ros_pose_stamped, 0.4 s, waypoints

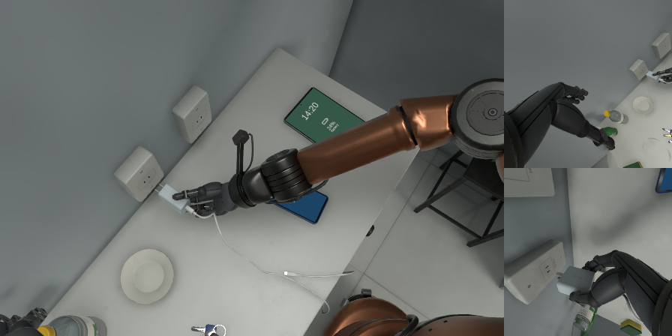R 669 -7 138, 72 70 1, 1 0 -100, 38, tips 12 10 105, 20 61 106, 6 61 106, -9 36 47. L 543 201 495, 0 0 -100, -100 0 0, 81, tips 13 10 103, 18 -89 104, 3 -89 105, -11 -90 102. Camera 441 96 865, 20 -30 -93, -81 -59 1
right_pose: {position: {x: 0.6686, y: -0.0067, z: 0.1381}, orientation: {x: -0.650, y: 0.271, z: -0.278, w: 0.654}}
right_gripper: {position: 0.0380}
right_thumb: {thumb_x: 0.0122, thumb_y: 0.0105, thumb_z: 0.1046}
right_index: {index_x: 0.0197, index_y: 0.0607, index_z: 0.1058}
right_middle: {middle_x: 0.0057, middle_y: 0.0614, middle_z: 0.1057}
right_ring: {ring_x: -0.0086, ring_y: 0.0357, ring_z: 0.0473}
left_pose: {position: {x: 0.5426, y: 0.2008, z: 0.4953}, orientation: {x: 0.707, y: -0.707, z: 0.000, w: 0.000}}
left_gripper: {position: 0.0806}
left_thumb: {thumb_x: 0.0126, thumb_y: 0.0103, thumb_z: 0.1033}
left_index: {index_x: 0.0178, index_y: -0.0890, index_z: 0.1043}
left_middle: {middle_x: 0.0034, middle_y: -0.0895, middle_z: 0.1053}
left_ring: {ring_x: -0.0106, ring_y: -0.0901, ring_z: 0.1021}

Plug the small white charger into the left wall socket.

right_pose: {position: {x: 0.6695, y: -0.0039, z: 0.1386}, orientation: {x: -0.644, y: 0.285, z: -0.275, w: 0.655}}
right_gripper: {position: 0.0236}
right_thumb: {thumb_x: 0.0163, thumb_y: 0.0505, thumb_z: 0.0906}
right_index: {index_x: 0.0172, index_y: 0.0391, index_z: 0.0993}
right_middle: {middle_x: 0.0050, middle_y: 0.0408, middle_z: 0.0979}
right_ring: {ring_x: -0.0085, ring_y: 0.0358, ring_z: 0.0472}
left_pose: {position: {x: 0.5425, y: 0.2002, z: 0.4959}, orientation: {x: 0.707, y: -0.707, z: 0.000, w: 0.000}}
